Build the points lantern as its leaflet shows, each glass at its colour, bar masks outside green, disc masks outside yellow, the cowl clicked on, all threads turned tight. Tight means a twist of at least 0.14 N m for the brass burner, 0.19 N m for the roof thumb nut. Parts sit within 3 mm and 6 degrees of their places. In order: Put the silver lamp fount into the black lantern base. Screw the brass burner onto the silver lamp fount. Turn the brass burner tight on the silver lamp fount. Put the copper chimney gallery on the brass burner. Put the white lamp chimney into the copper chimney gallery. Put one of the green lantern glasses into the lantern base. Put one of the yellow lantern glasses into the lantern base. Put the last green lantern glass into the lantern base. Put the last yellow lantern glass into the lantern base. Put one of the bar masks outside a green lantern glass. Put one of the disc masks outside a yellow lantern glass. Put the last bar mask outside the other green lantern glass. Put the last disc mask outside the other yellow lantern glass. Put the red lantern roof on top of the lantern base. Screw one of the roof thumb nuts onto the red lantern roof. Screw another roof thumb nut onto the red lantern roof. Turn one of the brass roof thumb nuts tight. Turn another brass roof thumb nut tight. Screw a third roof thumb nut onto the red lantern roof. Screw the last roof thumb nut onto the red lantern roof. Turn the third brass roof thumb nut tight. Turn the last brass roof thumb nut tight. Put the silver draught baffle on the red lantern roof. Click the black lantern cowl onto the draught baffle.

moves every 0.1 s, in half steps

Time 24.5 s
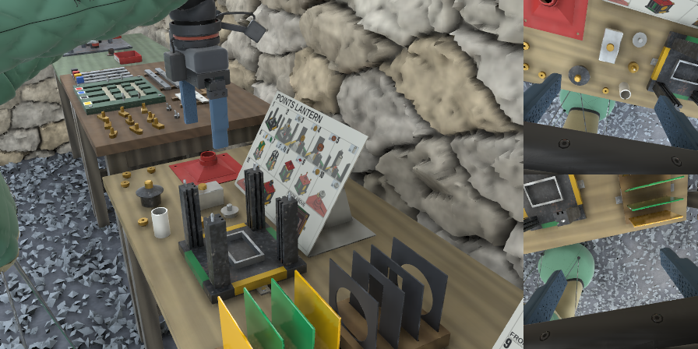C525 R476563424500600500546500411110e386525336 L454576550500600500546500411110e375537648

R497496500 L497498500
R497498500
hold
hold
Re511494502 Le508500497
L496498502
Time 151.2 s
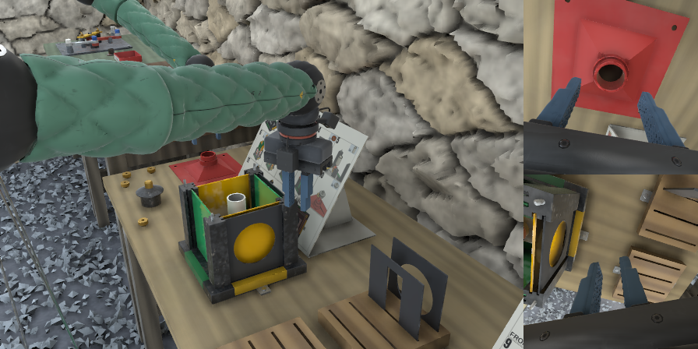C525 R513608446499600500586501449022e434526350 L451637604500600500589500545068e357526669

R550492458501462498500
R551492460498462499500
R550494461498460499500
R550494461501460498500
R550492458501462498500
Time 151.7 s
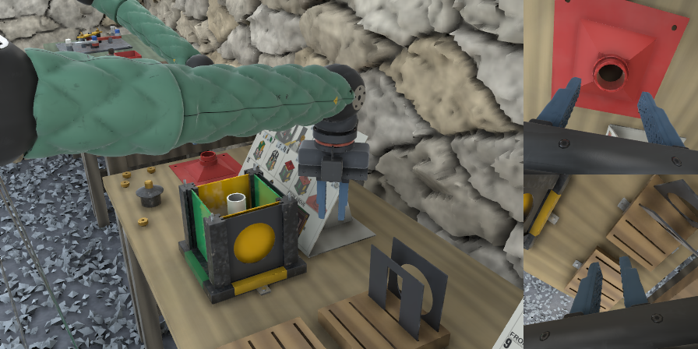C525 R527607435499600500599501483022e435525350 L451637604500600500589500545068e357526669

R550490458498462499500
R550492458498460499500
R548494460500460500500
R551492460500460500500e523512528
R550492461500462497500e526508528
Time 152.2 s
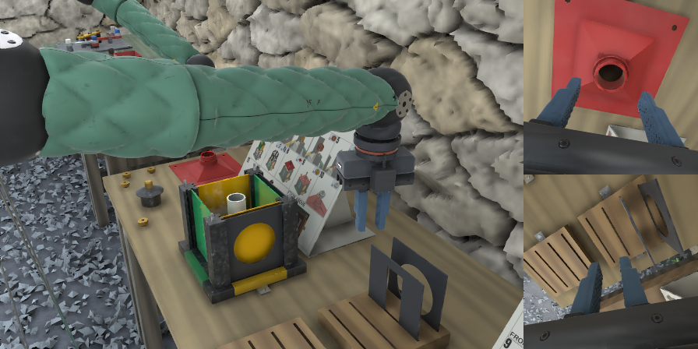C525 R541606424499600500598501519022e438525353 L451637604500600500589500545068e357526669

R547492461500462497500e525514530
R543492463500466500500e523518531
R532492472500474500500
R517494486498486499500
hold
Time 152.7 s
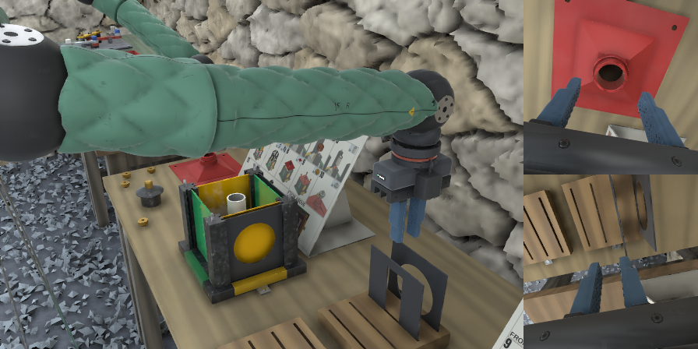C525 R552605415499600500590500544022e441525356 L451637604500600500589500545068e357526669

hold
hold
R498508509
R498522517
R501542530
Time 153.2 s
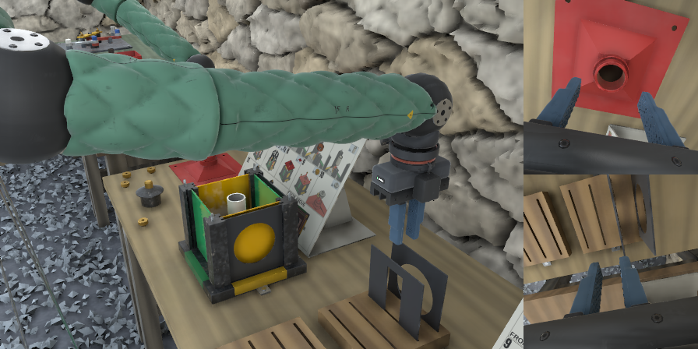C525 R552608417500600500590500544022e442527357 L451637604500600500589500545068e357526669

R503556540
R502566544
R501560535
R498544520
R498528509
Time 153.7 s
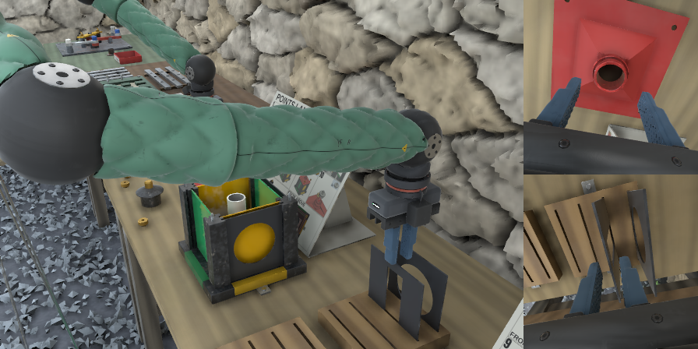C525 R553624426499600500590501544022e445536365 L451637604500600500589500545068e357526669

R497516500
R496506499
R497500500
hold
hold
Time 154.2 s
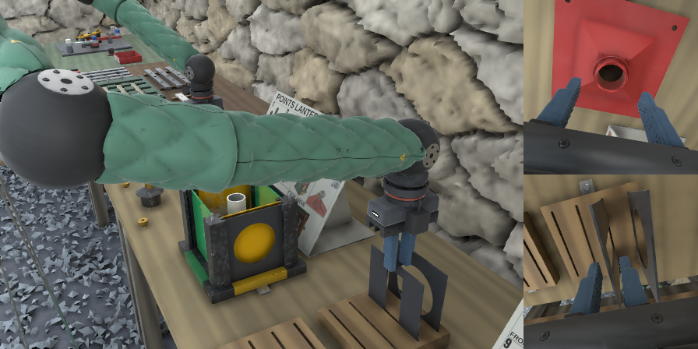C525 R553627426500600500590500544022e445538366 L451637604500600500589500545068e357526669

R496496502501498498478
hold
R497496500500500500500
hold
R497492500
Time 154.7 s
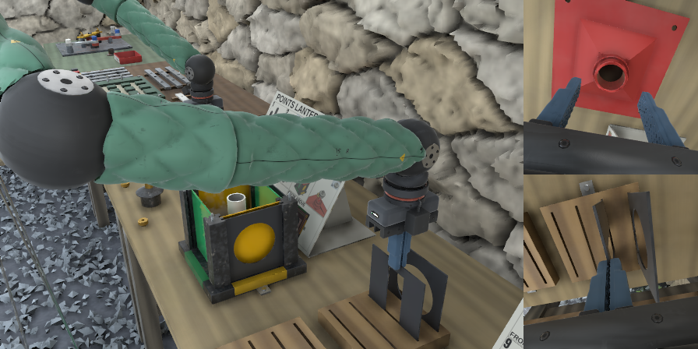C525 R553627426500600500590500544002e445538366 L451637604500600500589500545068e357526669

R497476500
R497452500
R493422502
R485400505
R463402518
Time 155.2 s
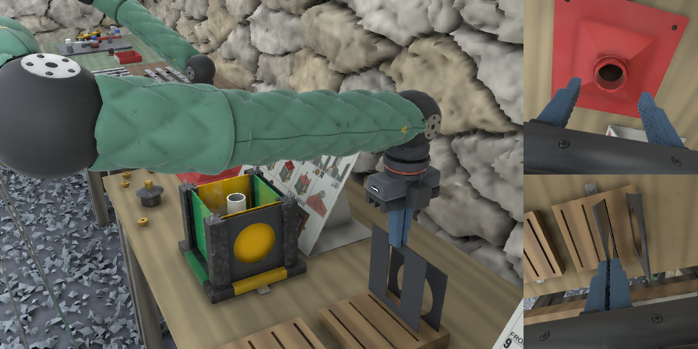C525 R552616426500600500590500544002e444532362 L451637604500600500589500545068e357526669

R440414530e493468478
R423424539e490468475
R419430541
R416434541
R416434541
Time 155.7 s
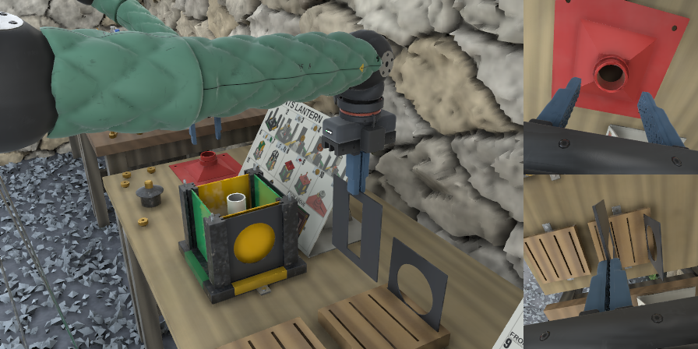C525 R533593436500600500590500544002e438521352 L451637604500600500589500545068e357526669

R416434541
R416434541
R416434544
R412436546
R410450546
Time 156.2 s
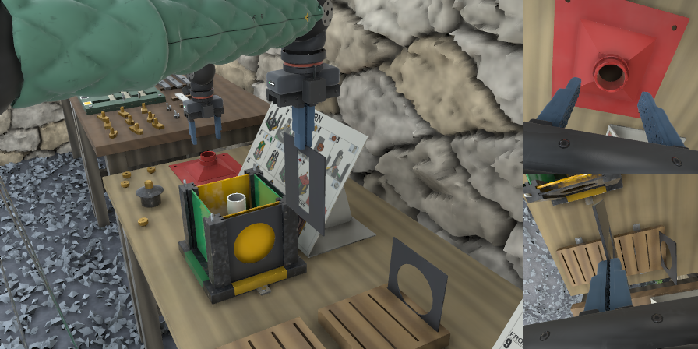C525 R512577447500600500590500544002e434514346 L451637604500600500589500545068e357526669

R403464548
R400476551
R400482551
R399486552
R400486551
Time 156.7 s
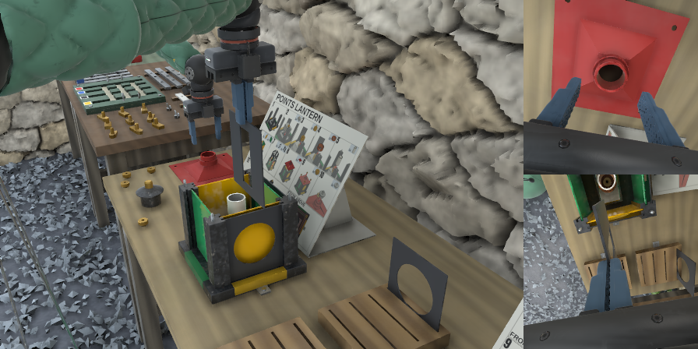C525 R486571460500600500590500544002e433513345 L451637604500600500589500545068e357526669

R400486551
R403492550e520524523
R412516546
R430540534
R457548521
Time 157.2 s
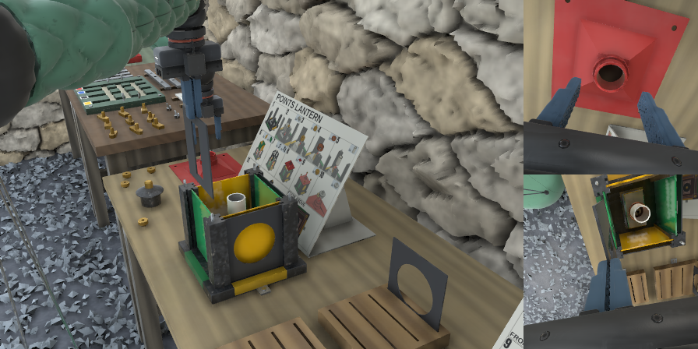C525 R463574472500600500590500544002e435518348 L451637604500600500589500545068e357526669

R482542508
R496524502
hold
hold
hold
hold
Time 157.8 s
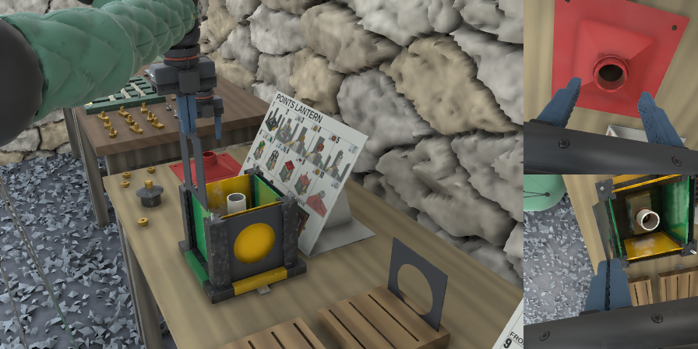C525 R461580473500600500590500544002e435521349 L451637604500600500589500545068e357526669

R497502500
R497510500
R497512500
R497508500
R497506500
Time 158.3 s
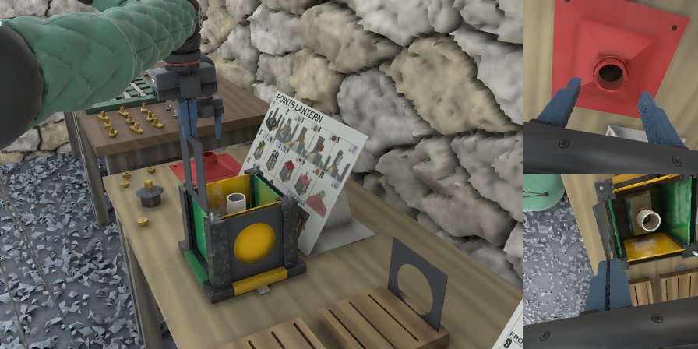C525 R461583473500600500590500544002e435521349 L451637604500600500589500545068e357526669

R496506502
hold
hold
hold
R497514500
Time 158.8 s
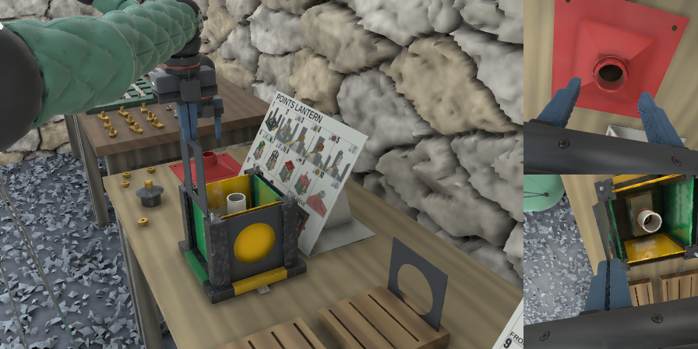C525 R461584473500600500590500544002e435522349 L451637604500600500589500545068e357526669

R497536500
R497560500
R497578500
R497586500
R496588499
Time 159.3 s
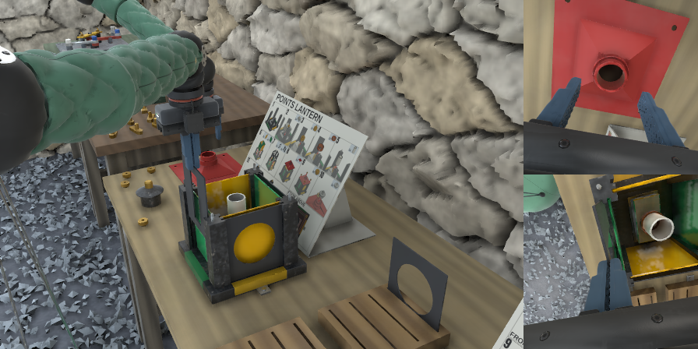C525 R461601473500600500590500544002e434528351 L451637604500600500589500545068e357526669

R497578500
R497566500
R497542500
R496526499
R497514500
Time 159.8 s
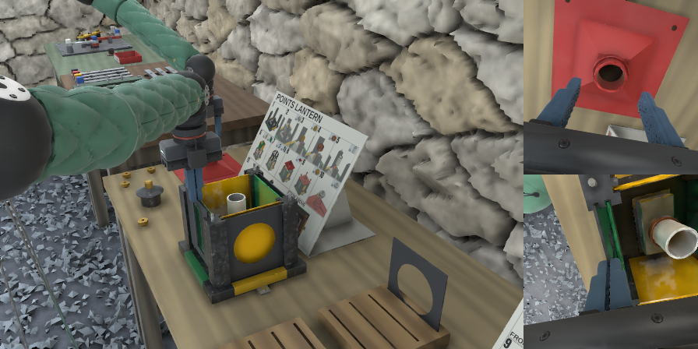C525 R461617473500600500590500544002e433535352 L451637604500600500589500545068e357526669

R497512500500500500520
hold
hold
hold
hold
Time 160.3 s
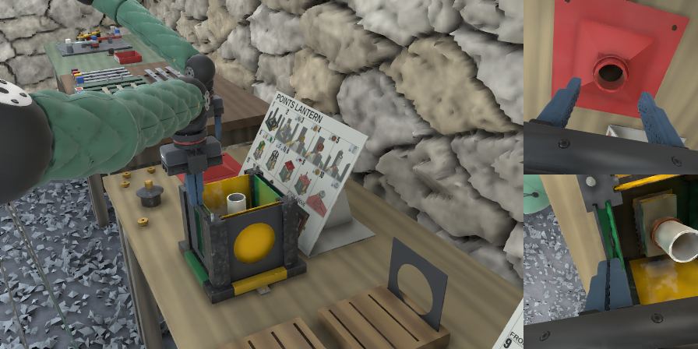C525 R461619473500600500590500544002e433536353 L451637604500600500589500545068e357526669

hold
R497498500
hold
R497494500
R501478498
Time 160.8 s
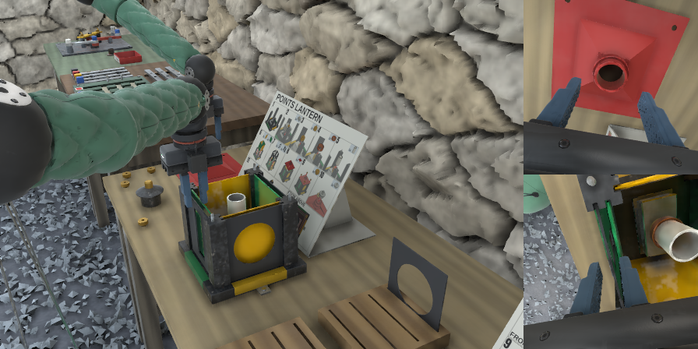C525 R461619473500600500590500544022e433535353 L451637604500600500589500545068e357526669

R511458494
R538448480
R567452466
R588468454
R596484448
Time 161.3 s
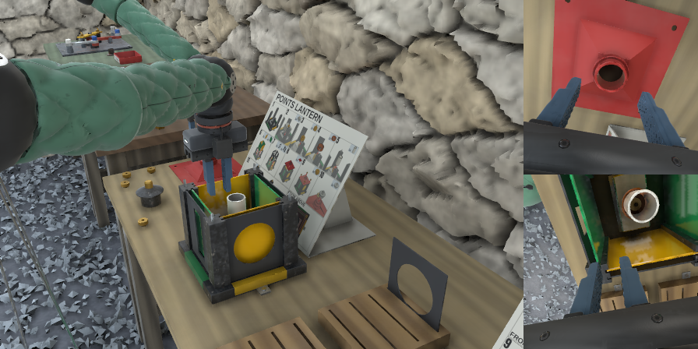C525 R474609466499600500590500544022e433527349 L451637604500600500589500545068e357526669

R599490448
R597492450
R599492451e513496509
R600492449500500497500
R601490448
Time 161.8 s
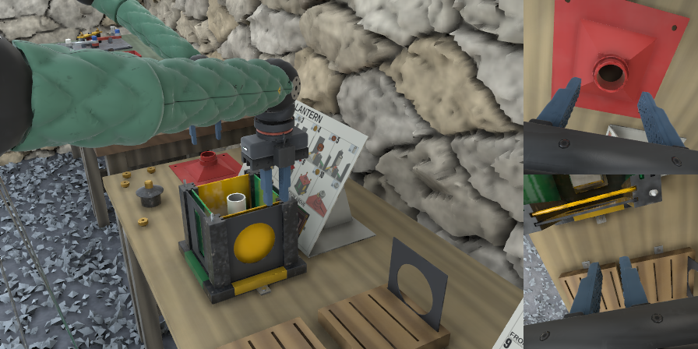C525 R504608451500600501590500545022e434523348 L451637604500600500589500545068e357527669

R596492448
R599492448
R599492448
R597492450
R599492448
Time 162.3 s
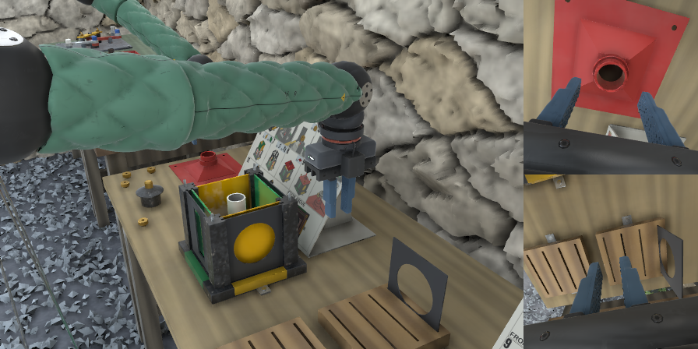C525 R531607436500600501590500545022e437525352 L451637604500600500589500545068e357526669

R600492449
R600492449
R593492451
R590492451e544520559
R570492463
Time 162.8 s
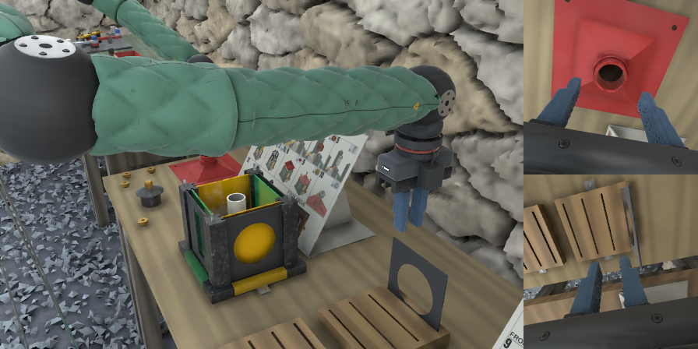C525 R557606423499600501590500544022e445529362 L451637604500600500589500545068e357526669

R548492476
R522494490
hold
hold
hold
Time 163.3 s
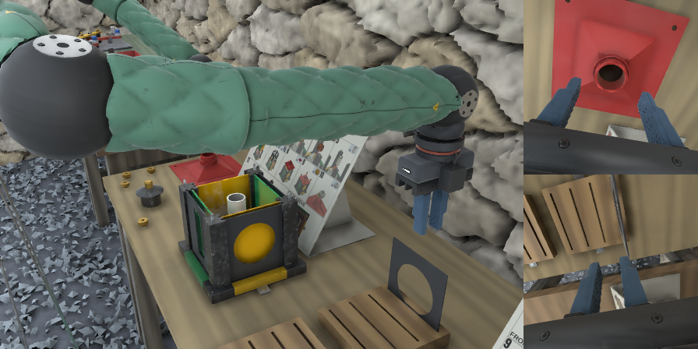C525 R562605421500600501590500544022e448529365 L451637604500600500589500545068e357526669

hold
hold
R498508509
R498522517
R499544531
R503558540
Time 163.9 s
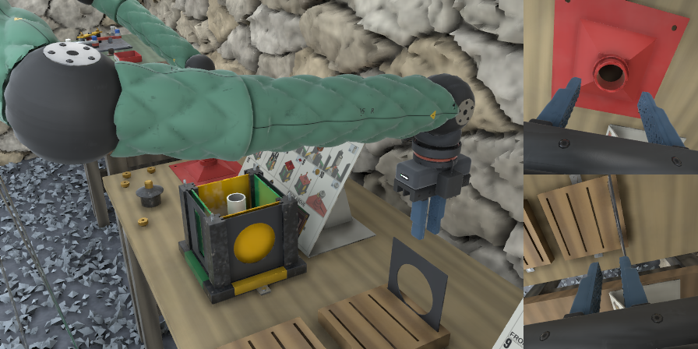C525 R562611424500600501590500545022e449532368 L451637604500600500589500545068e357526669

R501564541
R501560535
R498546520
R496530507
R497516500
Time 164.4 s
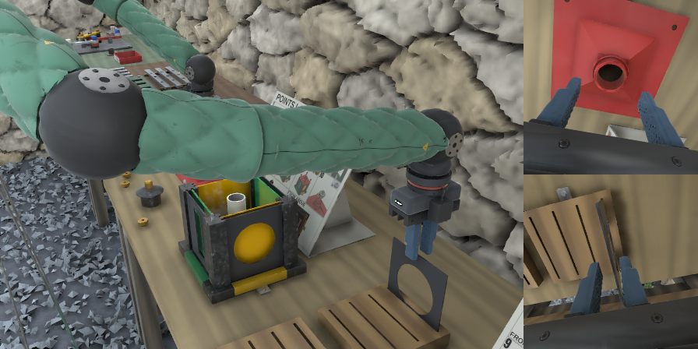C525 R563625431500600500590500544022e451540376 L451637604500600500589500545068e357526669

R497506500
hold
hold
R497496500500500500478
hold
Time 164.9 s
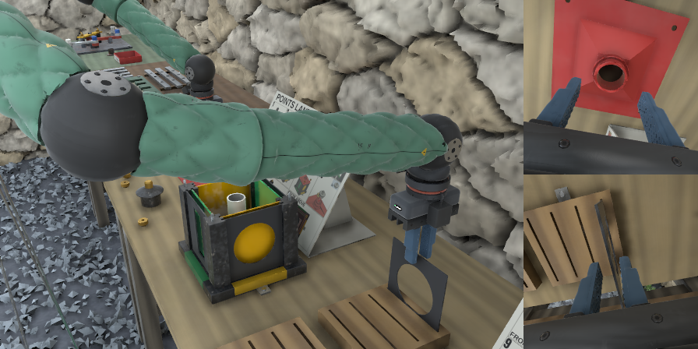C525 R563627431500600501590500545022e451541376 L451637604500600500589500545068e357526669

hold
hold
R497492500
R497476500
R496454502
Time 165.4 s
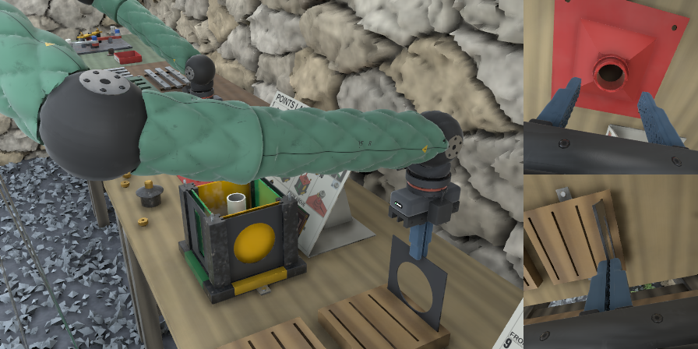C525 R563624431500600500590500545002e451540376 L451637604500600500589500545068e357526669

R495426503498502499500
R488406508500506500500e510470495
R468402525500514500500
R444418539500524500500
R432430550500532500500
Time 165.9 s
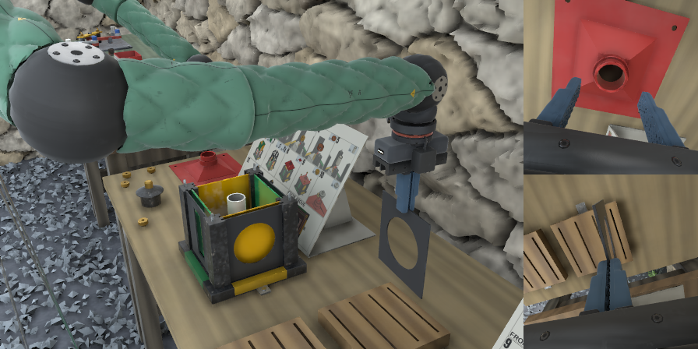C525 R555603437501600500595499532002e449532368 L451637604500600500589500545068e356526669

R429436554502534501500
R426438557502536501500
R426442557500536500500
R424442556500536500500
R424440556502536501500
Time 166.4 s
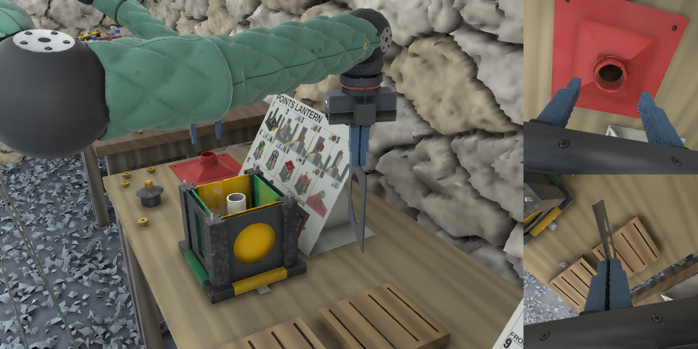C525 R536588452501600500600499500002e446528362 L451637604500600500589500545068e357526669

R423438558502536501500e508496507
R423438558499536502500
R423438558499536502500
R423442558502536501500
R423450558502536501500
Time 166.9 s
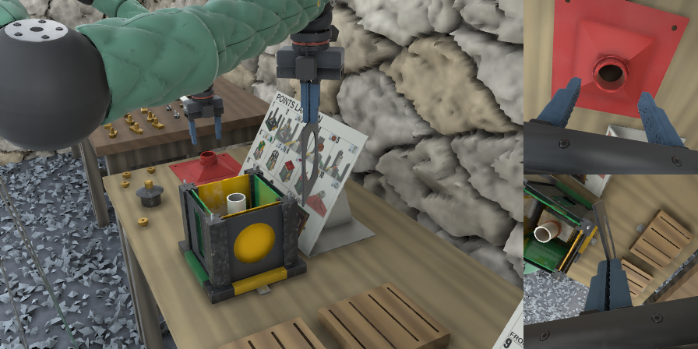C525 R517573467501600500595499468002e446525361 L451637604500600500589500545068e357526669

R423458558500538500500
R422474559500538500500
R423488560502536501500
R419496562502538501500
R422496559500538500500
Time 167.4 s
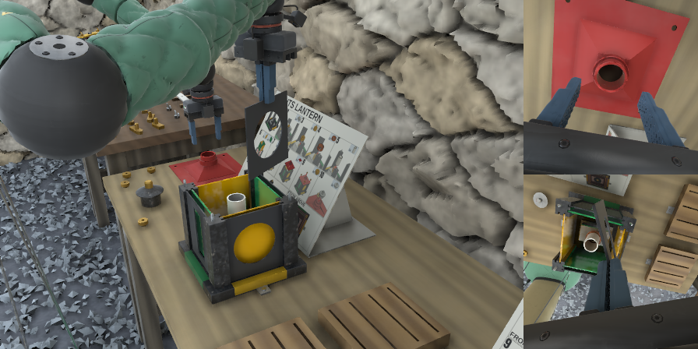C525 R499569481500600500580500440002e448530366 L451637604500600500589500545068e357526669

R420498561500538500500e520530541
R422498559500536500500
R420498558500536500500
R422502556502536501500
R431522551502532501500
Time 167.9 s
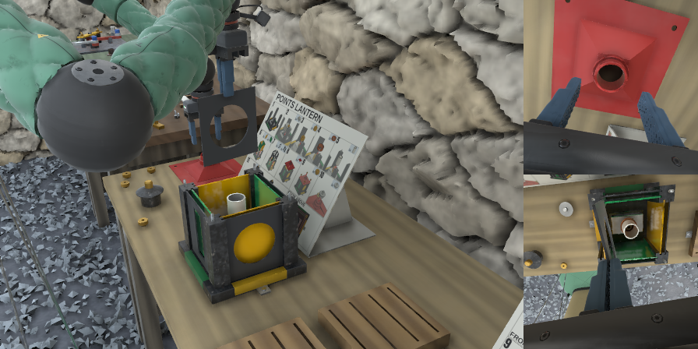C525 R477570498500600500553500415002e452538375 L451637604500600500589500545068e357526669

R445542542500526500500
R465546525500516500500
R484538510
R494522500500502500500
hold
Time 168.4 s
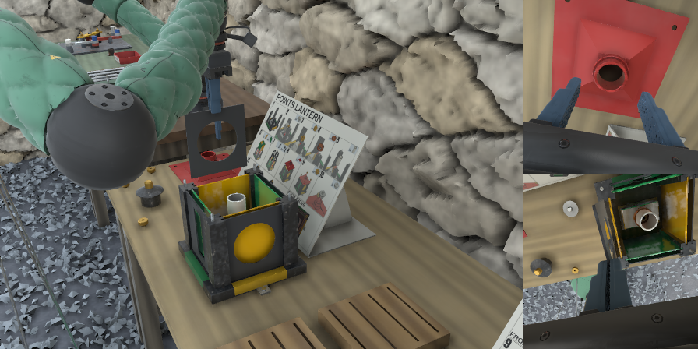C525 R471580502500600500544500410002e451545379 L451637604500600500589500545068e357526669

hold
hold
R499502502
R497510500
R497512500
R497510500
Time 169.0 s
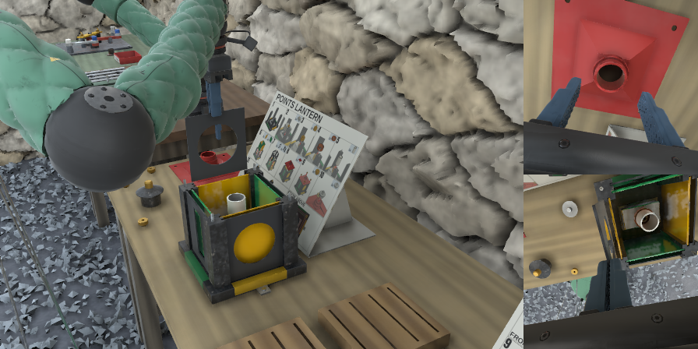C525 R471582502500600500544500410002e450546379 L451637604500600500589500545068e357526669

R497506500
R496504502
R496502502
hold
R497496500
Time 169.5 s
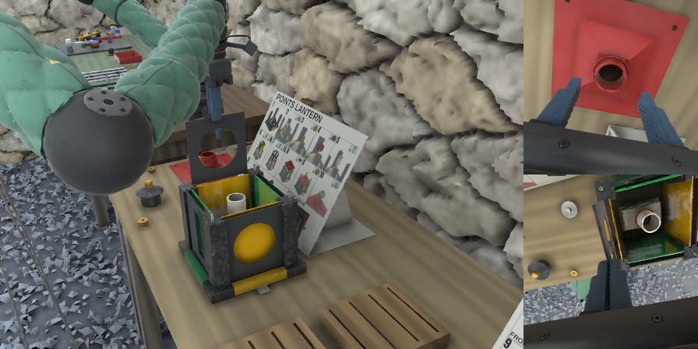C525 R471584502500600500544500410002e450547379 L451637604500600500589500545068e357526669

hold
R497498500
R497514500
R497534500
R496558502
R496578502 L497500500
